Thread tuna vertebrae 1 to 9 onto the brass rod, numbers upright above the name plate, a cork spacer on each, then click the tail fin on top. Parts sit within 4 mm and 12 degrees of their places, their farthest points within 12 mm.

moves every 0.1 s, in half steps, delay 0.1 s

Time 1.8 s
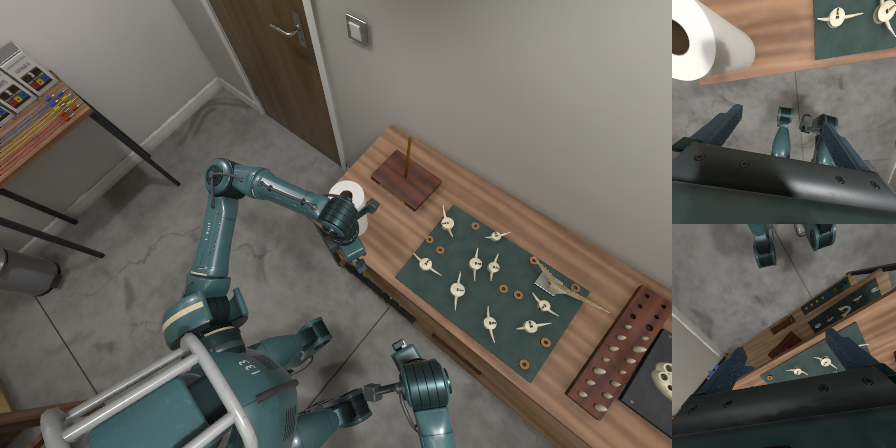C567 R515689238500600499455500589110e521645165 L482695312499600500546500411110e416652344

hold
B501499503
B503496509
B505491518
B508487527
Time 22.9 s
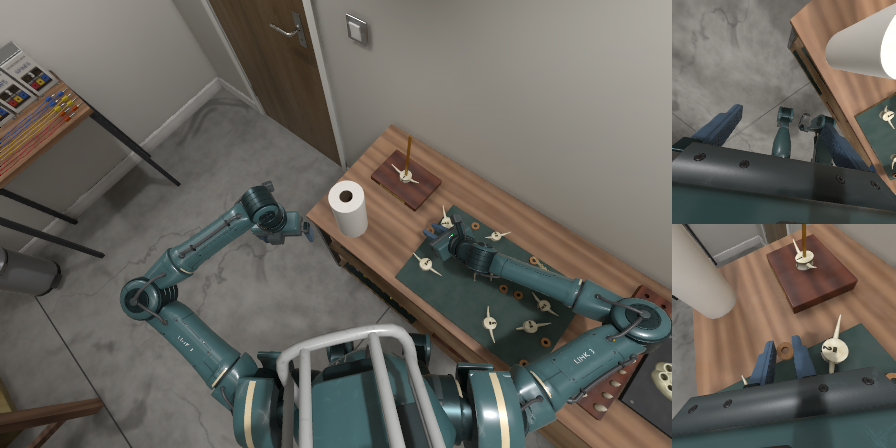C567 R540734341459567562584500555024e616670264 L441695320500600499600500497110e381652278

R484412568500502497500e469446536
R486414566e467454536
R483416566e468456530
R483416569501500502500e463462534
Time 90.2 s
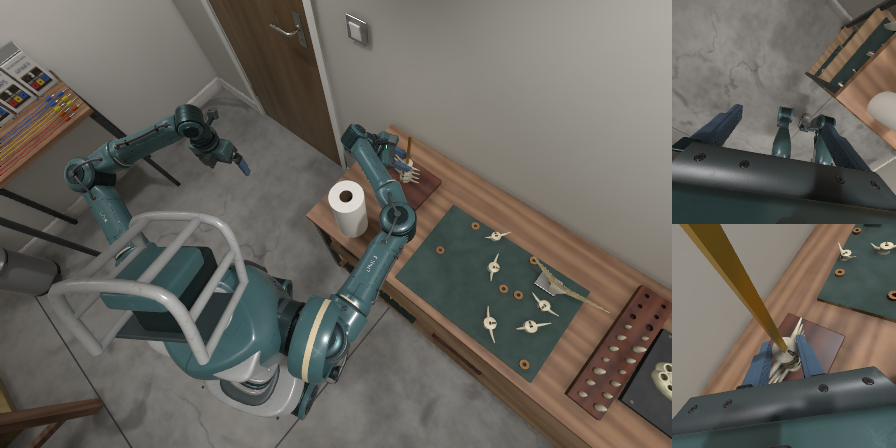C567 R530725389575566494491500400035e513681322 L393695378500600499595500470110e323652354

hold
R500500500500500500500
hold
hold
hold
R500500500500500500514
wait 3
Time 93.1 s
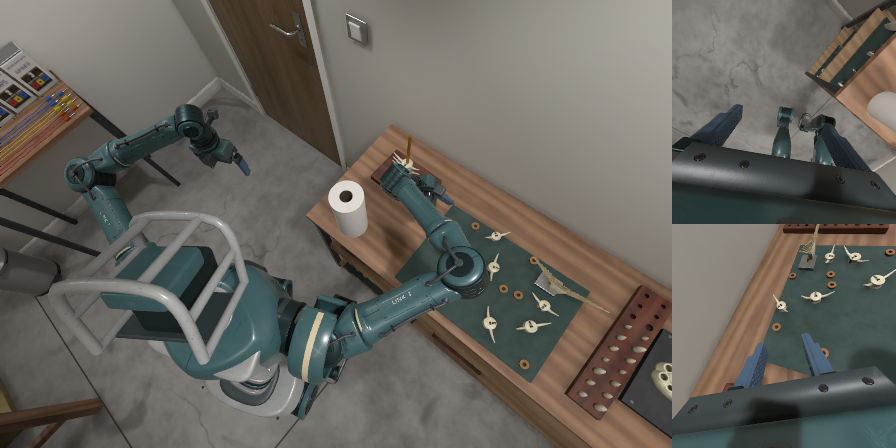C567 R557719337571568479472500404049e543660279 L393695378500600499595500470110e323652354

R571528420500508500500
R569532421500508500500
R569534421500508500500
R569534421500510500500e508544418
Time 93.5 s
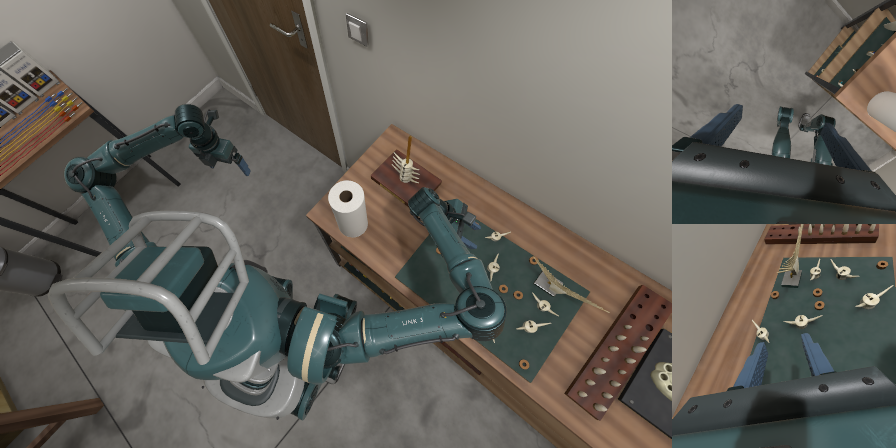C567 R573726319569568475466500406049e548668260 L393695378500600499595500470110e323652354

R568536423500510500500e503548429
R568538423500508500500
R568536423500508500500
R566536426500508500500
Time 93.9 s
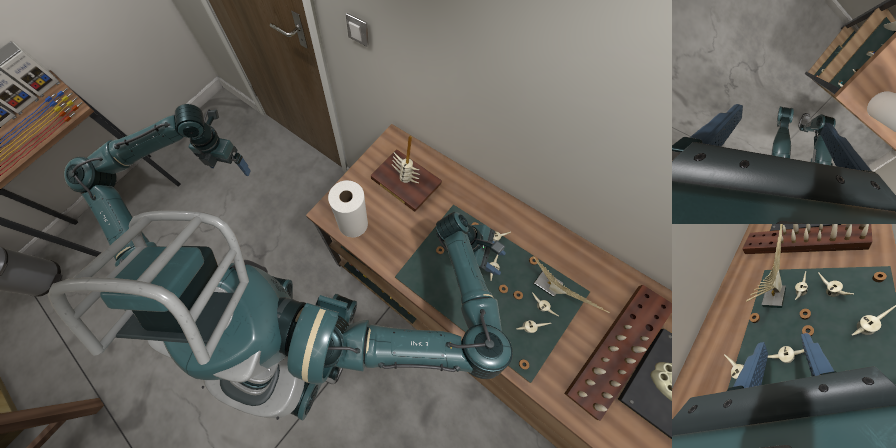C567 R588734301567568470459499409049e547676245 L393695378500600499595500470110e323652354

R559534434500508500500
R543522450
R527512469499502498500
R512506486
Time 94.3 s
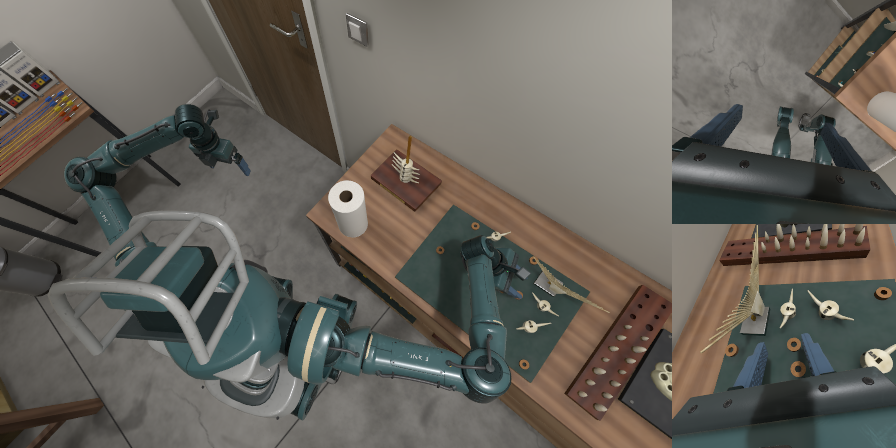C567 R599740288565568466455499411049e546678238 L393695378500600499595500470110e323652354

hold
hold
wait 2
R499508496500502500488
R500520490
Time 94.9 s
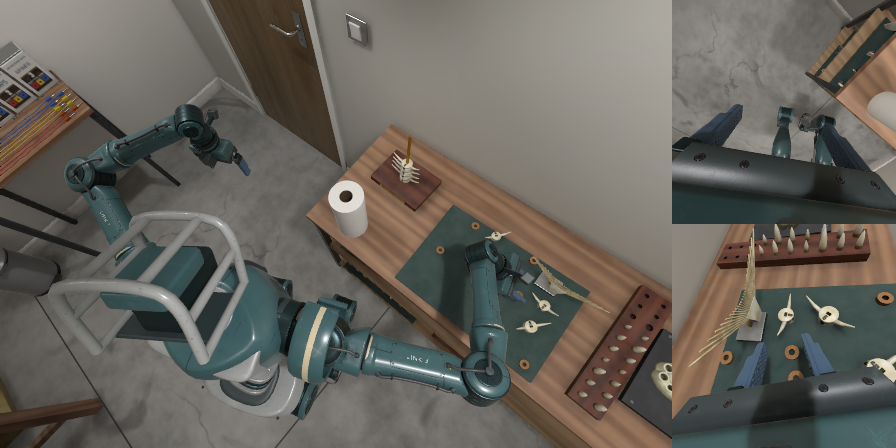C567 R600741287566567466455499411049e546678238 L393695378500600499595500470110e323652354

R502532489
R500538493
R499532498
R500522500503500500500
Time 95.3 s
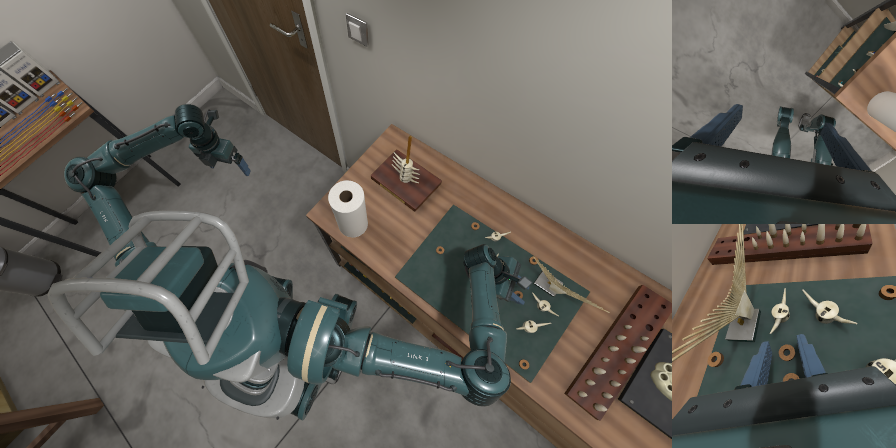C567 R600748285565567465454499411037e546679239 L393695378500600499595500470110e323652354

R500510500
R499502498500500500500
hold
R500500500
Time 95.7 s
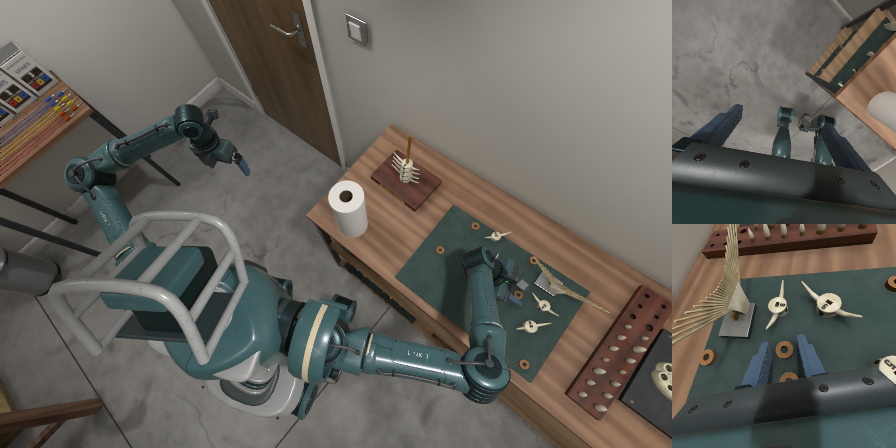C567 R600749285565567466454500411037e546679240 L393695378500600499595500470110e323652354

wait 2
R501500502500500500482
hold
R501500502
hold
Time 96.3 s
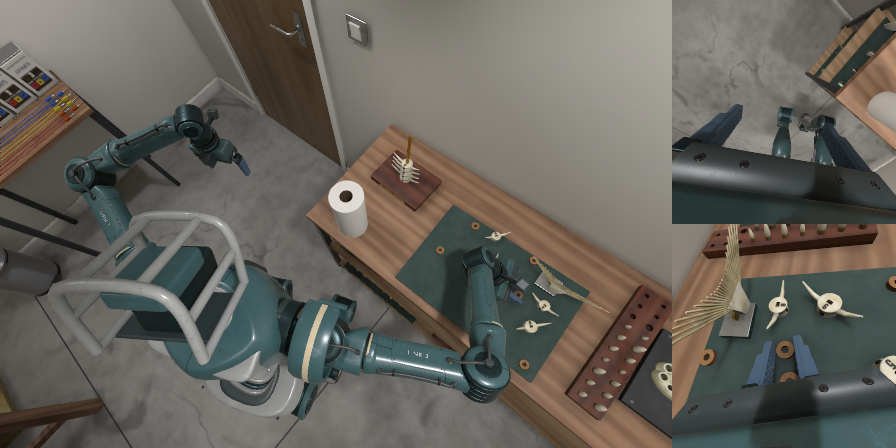C567 R600749285565567466454500411023e547679240 L393695378500600499595500470110e323652354

hold
R500498500500500500494
R500486500
R500468503
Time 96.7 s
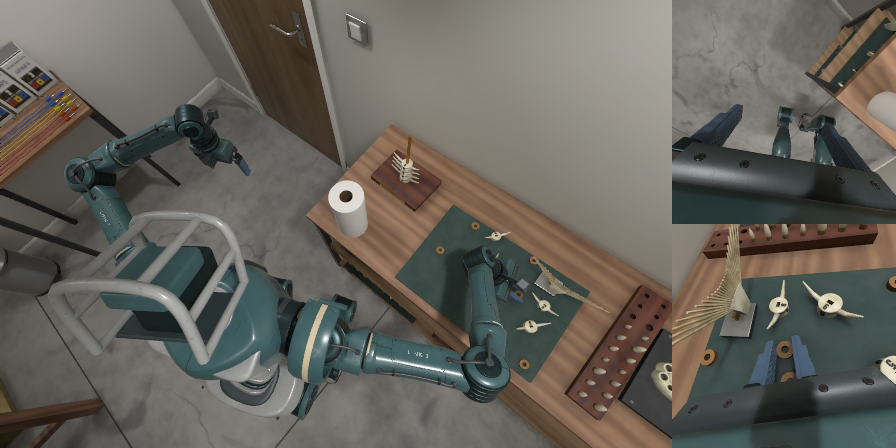C567 R601748286565567466454500411023e546679239 L393695378500600499595500470110e323652354

R493448517500492500500
R485436538500486500500
R478436562500478500500
R470442582499470498500
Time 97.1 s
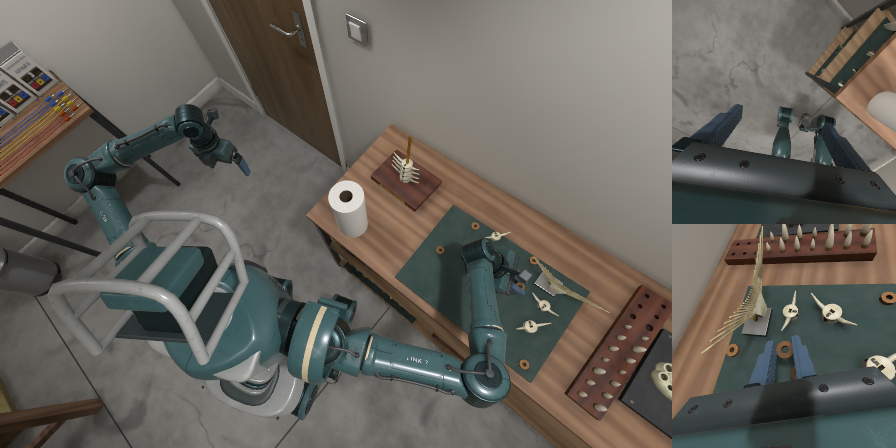C567 R597736294568568473463500407023e546678238 L393695378500600499595500470110e323652354

R465444589499468498500
R463444590500468500500
R464446592503468500500
R463446590502468499500
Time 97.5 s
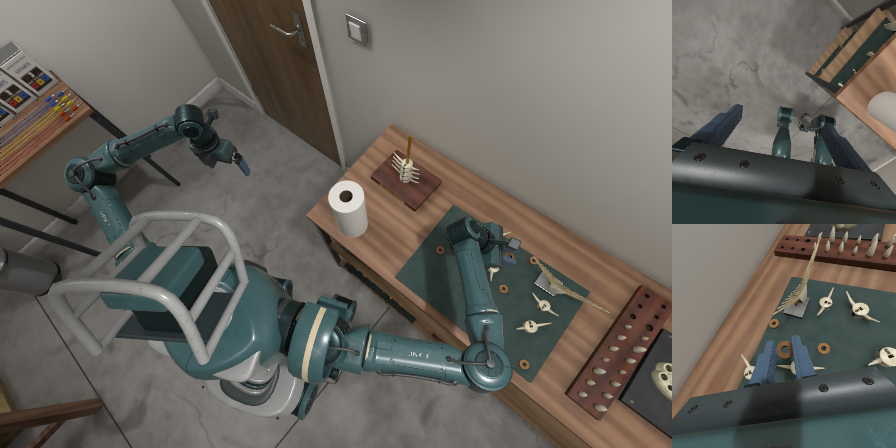C567 R590723314573568491487500401023e547675245 L393695378500600499595500470110e323652354

R460446589500466500500
R459448591500466500500
R454450591500466500500
R450452589500464500500
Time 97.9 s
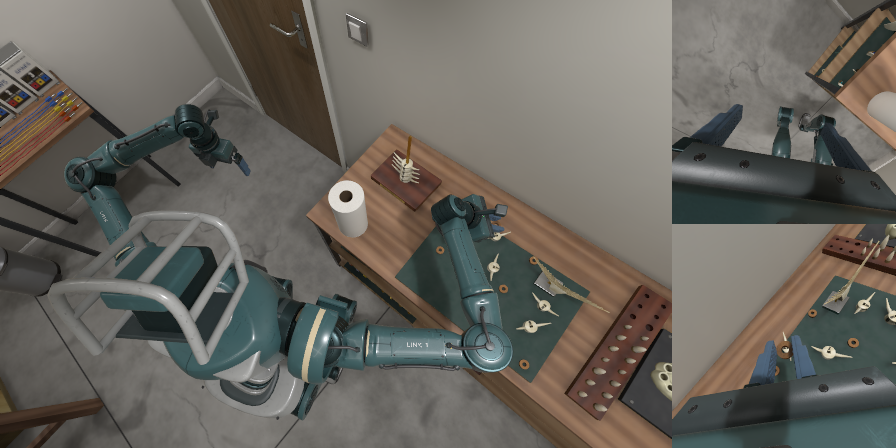C567 R580712334573568509513500401023e548671254 L393695378500600499595500470110e323652354

R449452588500464500500
R447454587502464499500
R444456587502464499500
R443460585500464500500
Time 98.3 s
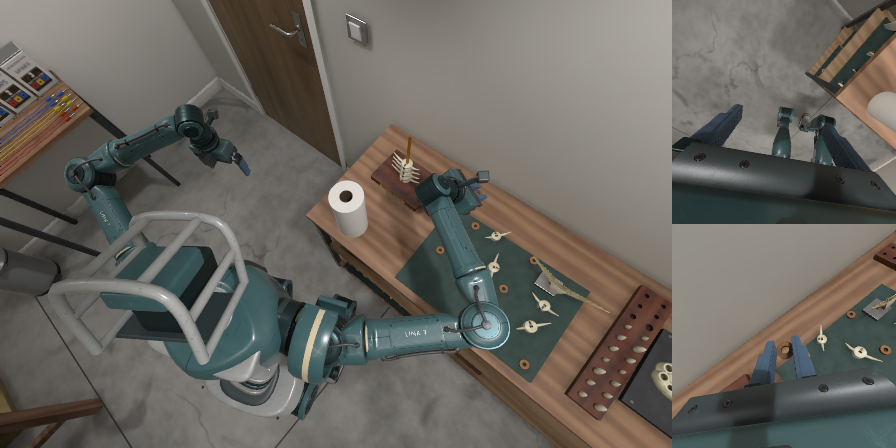C567 R568702353568567529540500408023e547667264 L393695378500600499595500470110e323652354

R440462582501464502500
R439464580501464502500e488474543
R436466580500464500500
R434466576502464499500
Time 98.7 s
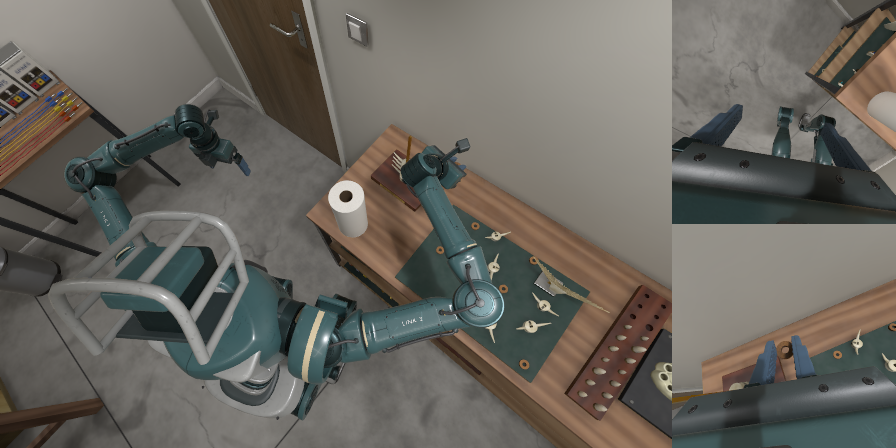C567 R555694371557568546563500422023e545662274 L393695378500600499595500470110e323652354

R431470576502464499500
R432472573500464500500
R433472572500464500500
R439474566501466502500e480484541
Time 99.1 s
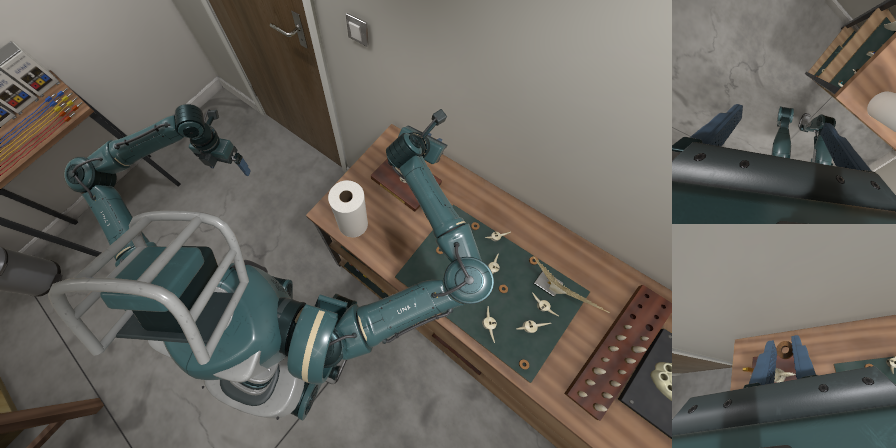C567 R540687388542568560582500443023e541659285 L393695378500600499595500470110e323652354

R454480550503476500500
R470486531502484499500
R486494515
hold
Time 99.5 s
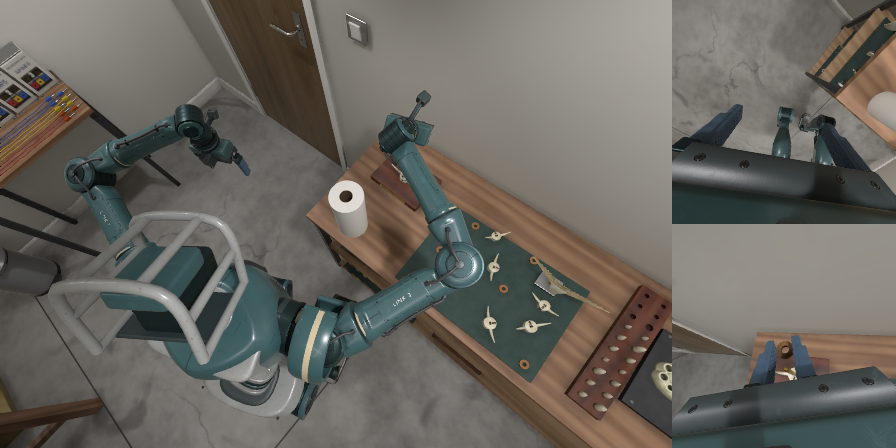C567 R532684396533568566589500454023e538657290 L393695378500600499595500470110e323652354

hold
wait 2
R500500497
R494504487
R485508476
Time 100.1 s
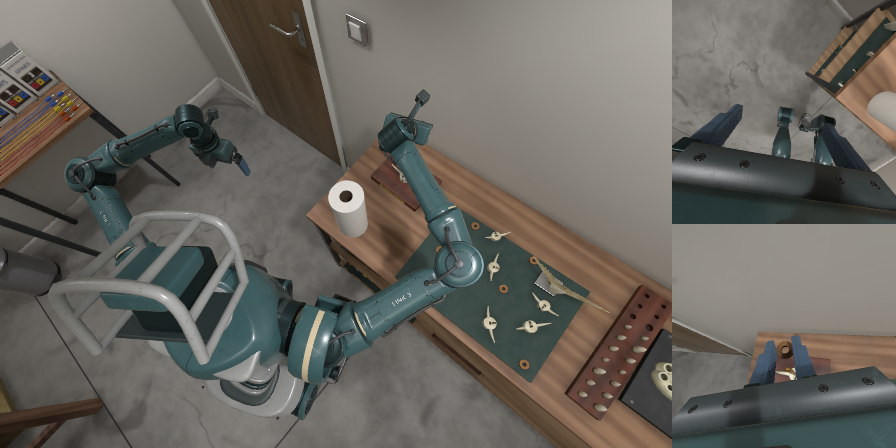C567 R532685395534568566589501454023e539657289 L393695378500600499595500470110e323652354

R483512476
R487516482
R495518489
R498516497
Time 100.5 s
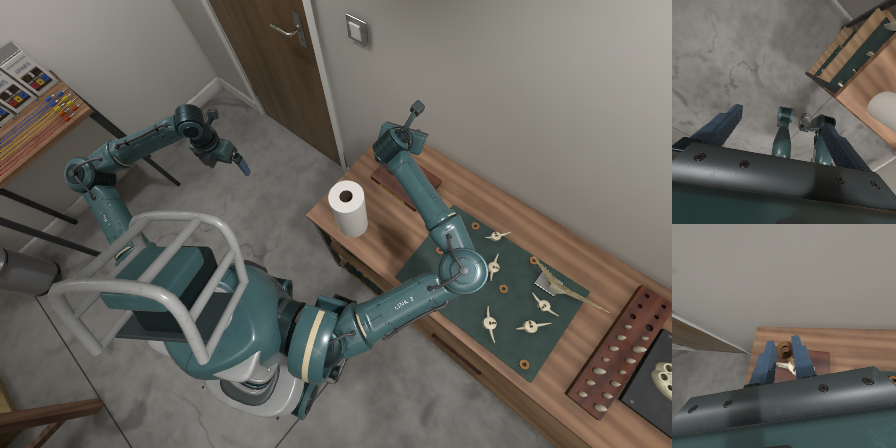C567 R529688390534567566589501454023e540659286 L393695378500600499595500470110e323652354

R500516500
R500524500
R500552500
R500578500
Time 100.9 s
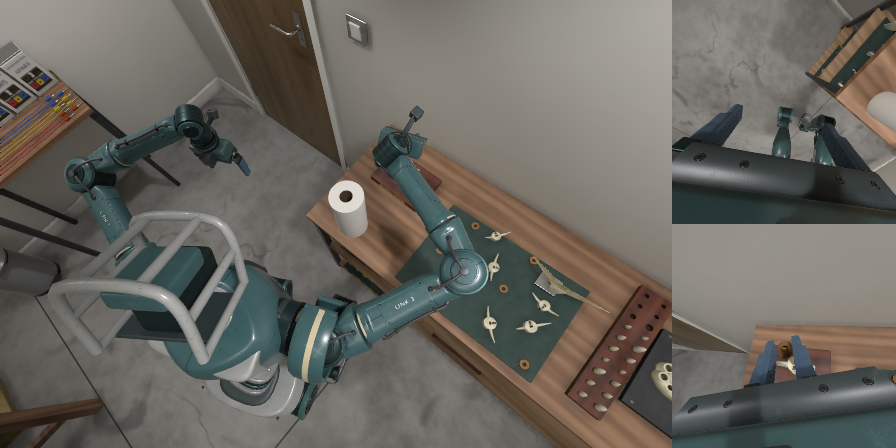C567 R529694391534567566589500454023e541661286 L393695378500600499595500470110e323652354

R500594500
R499602498
R497594500
R498576501
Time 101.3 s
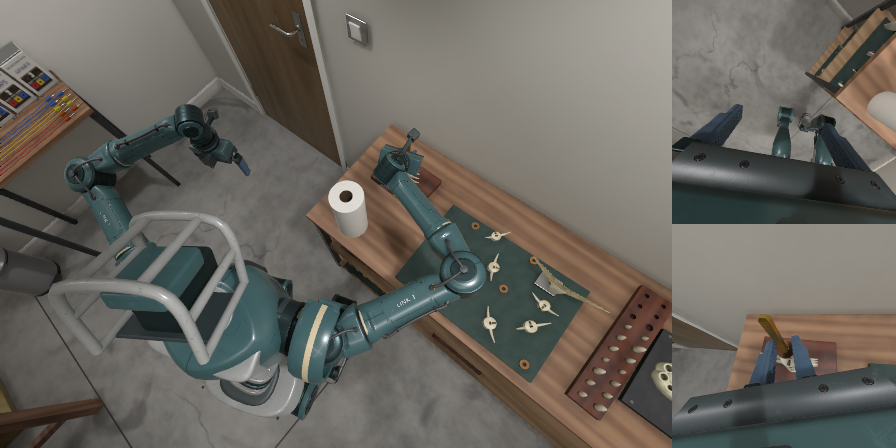C567 R529715390534567566589500454022e542670287 L393695378500600499595500470110e323652354

R498550501
R498530501
R500514500
hold
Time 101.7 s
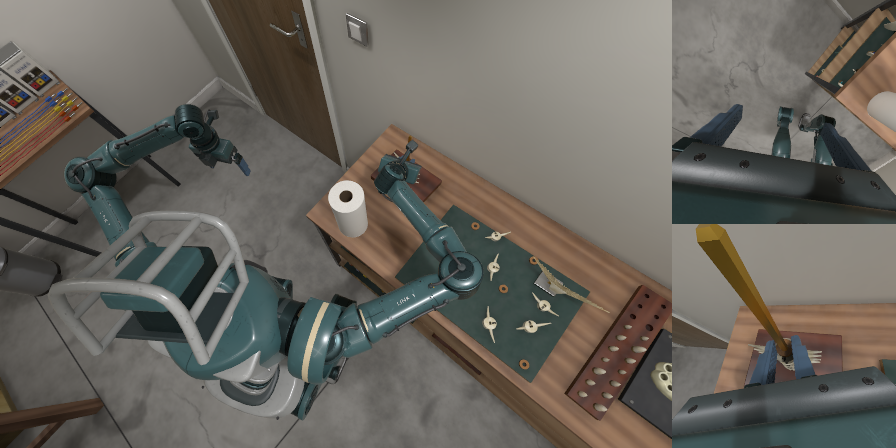C567 R529723390534567566589500454022e542674288 L393695378500600499595500470110e323652354

hold
R500500500498500501525
hold
R500500503
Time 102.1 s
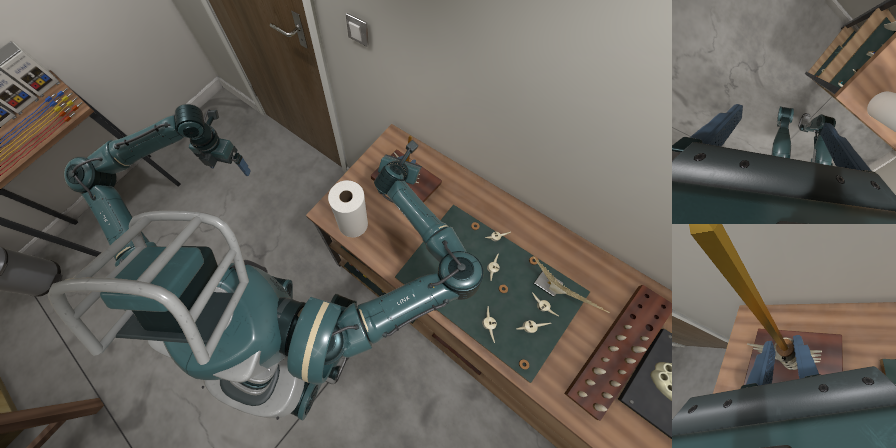C567 R529723390534568565589500454036e542673288 L393695378500600499595500470110e323652354

hold
R500500500
hold
R500492497
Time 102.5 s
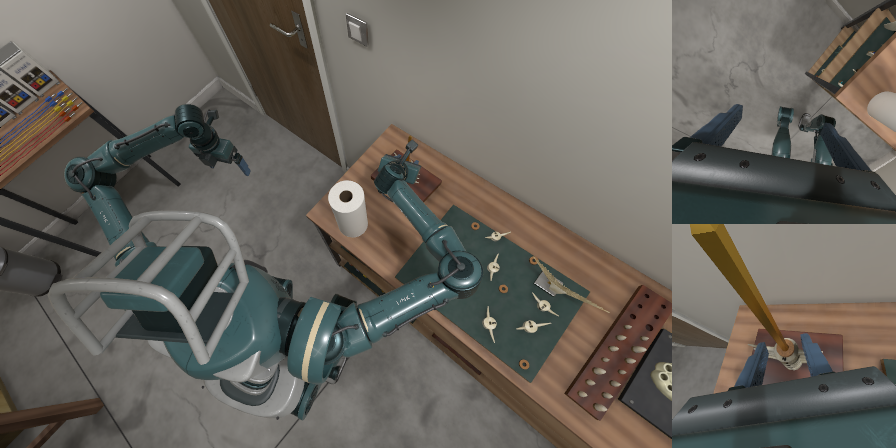C567 R529723390534568565589500454047e542674288 L393695378500600499595500470110e323652354

R499480496
R492464481
R481452459500498500500
R488456438500492500500
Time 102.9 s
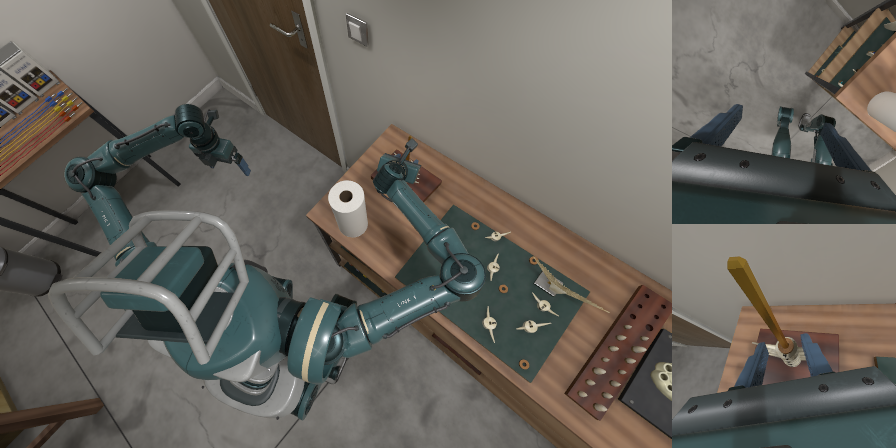C567 R527716386533568566589500454047e543671284 L393695379500600499595500470110e323652354

R507476419500484500500
R527492410500478500500
R537500407500474500500
R541504409500472500500
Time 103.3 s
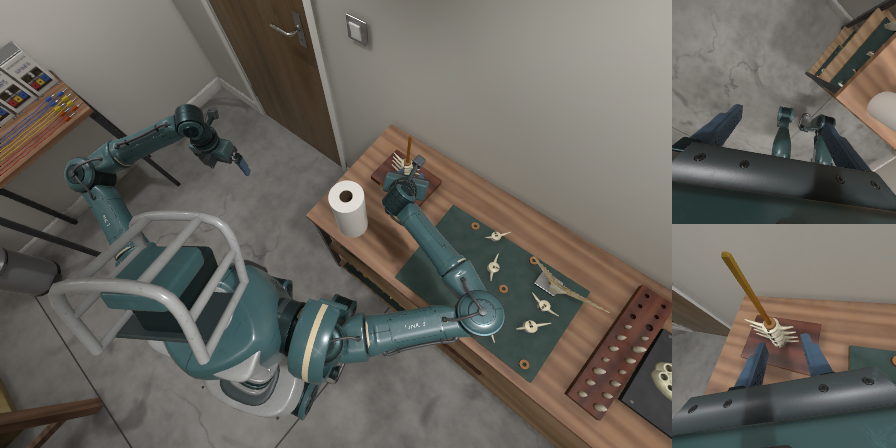C567 R531713367523568570595500469047e548673260 L393695378500600499595500470110e323652354

R543506408500472500500
R543506408503472500500
R544506410502472499500
R542510411499470498500e461526397
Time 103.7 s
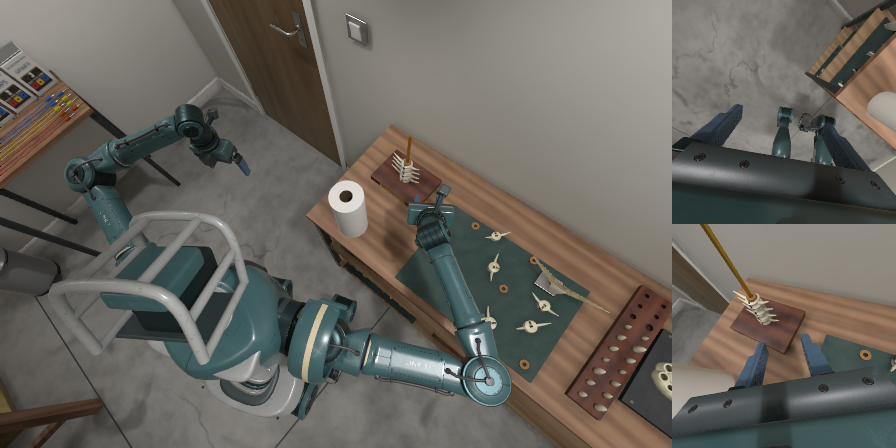C567 R539714349509567574599501487047e546677238 L393695378500600499595500470110e323652354

R541514409500470500500
R544516410502472499500
R543520408499472498500
R541524409499472498500
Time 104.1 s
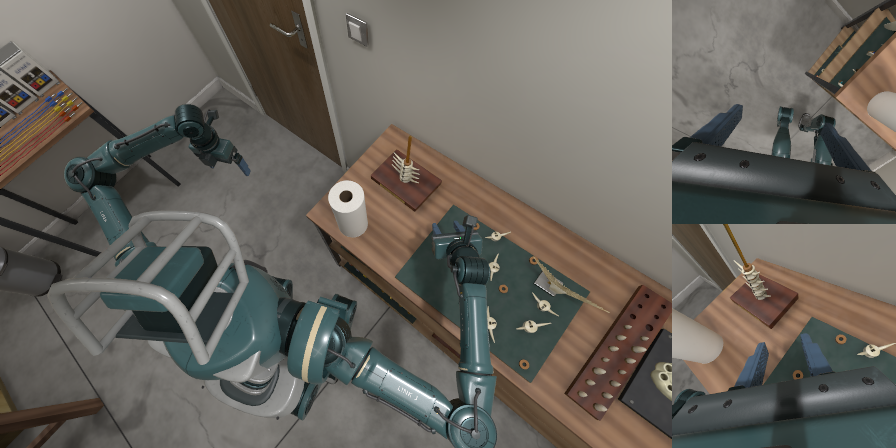C567 R550718326491567574599501511047e535683214 L393695378500600499595500470110e323652354

R540526411499472498500e468528462
R540528411499472498500e473530472
R541530412500472500500
R541534412500472500500
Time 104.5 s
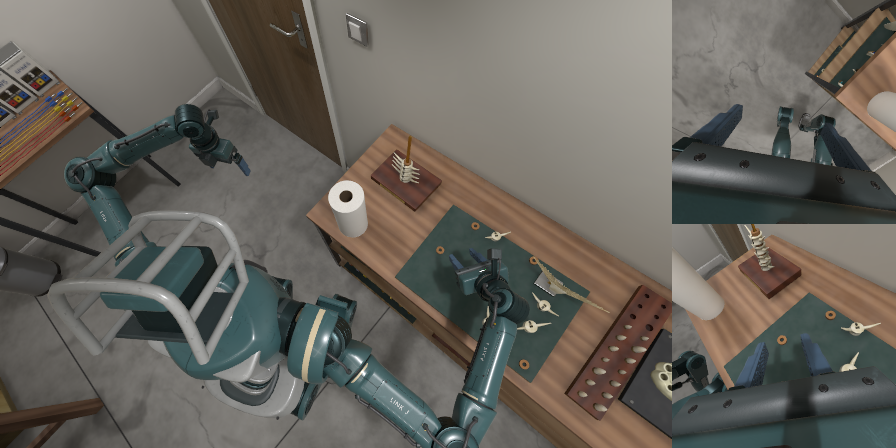C567 R559723306476567570595501532047e529689207 L393695378500600499595500470110e323652354

R541538412499472498500
R540538411499472498500
R540538411499472498500e507508510
R540536415499474498500
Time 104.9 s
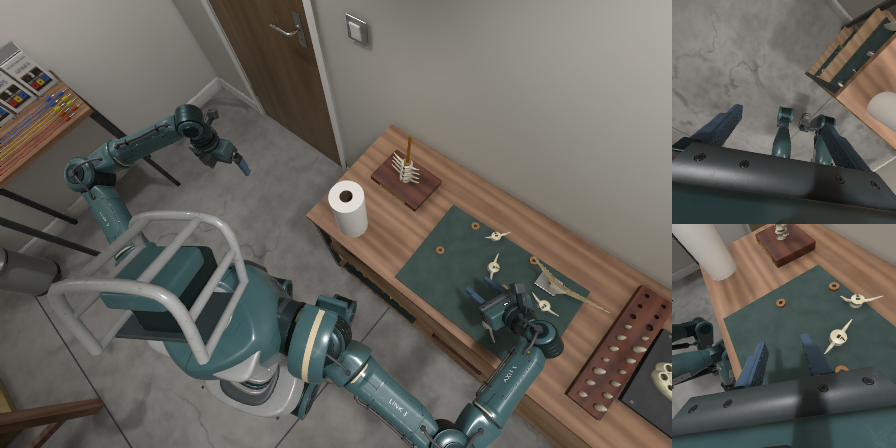C567 R567731286461567564586501551047e529691207 L393695378500600499595500470110e323652354

R538534419499474498500
R530528432499478498500
R522520455499486498500
R513512476499492498500
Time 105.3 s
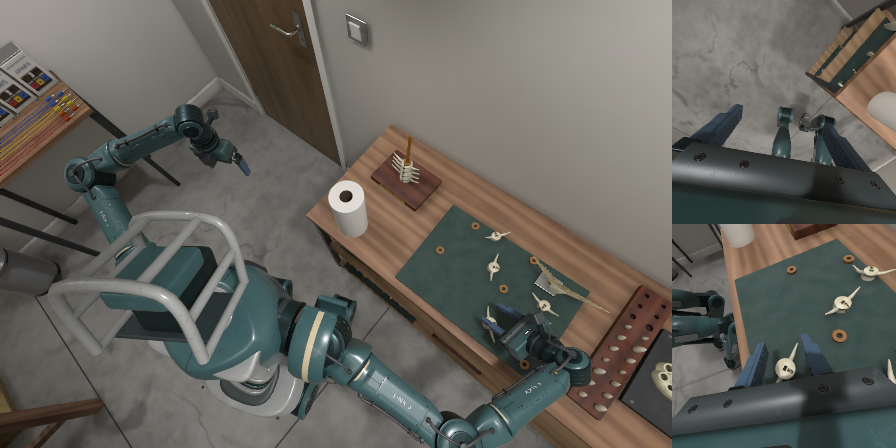C567 R574737271452566557577501564047e532690211 L393695378500600499595500470110e323652354

hold
R502500499
hold
hold
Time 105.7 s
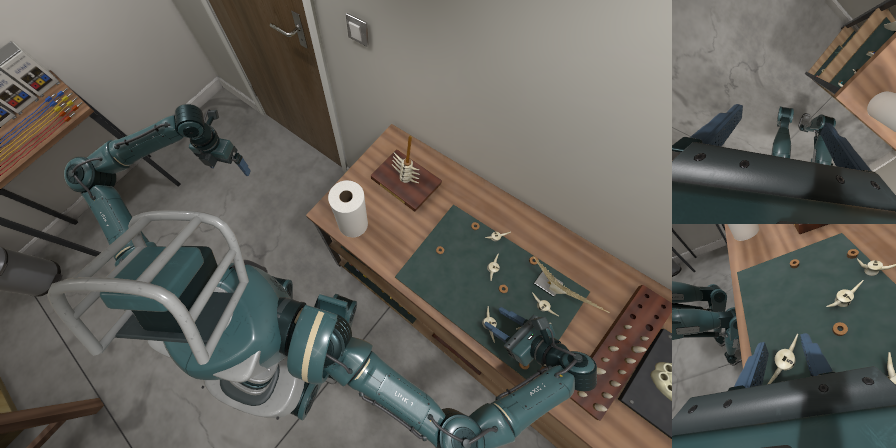C567 R575738270451567557576501565047e533689212 L393695378500600499595500470110e323652354

hold
R498512497
R494526492
R496538491
R498544494500502500500e500516503
